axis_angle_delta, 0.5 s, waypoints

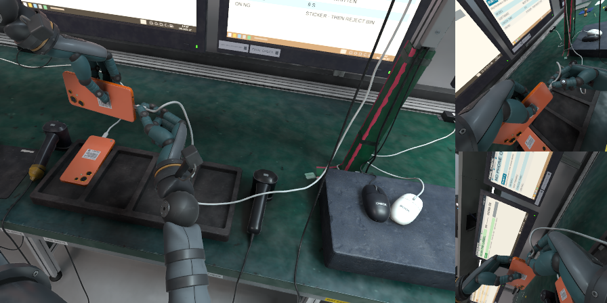R 465 88 1044, 12 95 28, 99 -10 -9, 0, tips 16 46 122, 15 60 126, 7 45 63, -10 43 56, -22 42 51. L 455 171 1052, 1 -19 -98, -96 26 -6, 3, tips 17 -46 123, 21 -67 127, 4 -61 126, -13 -58 122, -25 -50 107. Camera 70 -272 1409, 69 29 -66, 45 -89 8

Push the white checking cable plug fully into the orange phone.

right position: -0.3 0.2 0.1; rotation: -0.45 -0.56 -0.70 6.3; thumb: 0.5 3.6 -2.4; index: 1.0 -4.6 -2.9; middle: 0.0 0.0 0.1; ring: 0.0 0.0 0.0; little: 0.0 0.0 0.0
left position: -0.1 -0.4 0.1; rotation: -0.58 -0.13 -0.80 0.7; gripper: 0.0; thumb: -0.2 -1.4 -0.6; index: 0.0 0.8 -0.2; middle: 0.0 0.3 -0.2; ring: 0.0 0.0 0.0; little: 0.1 0.1 0.0
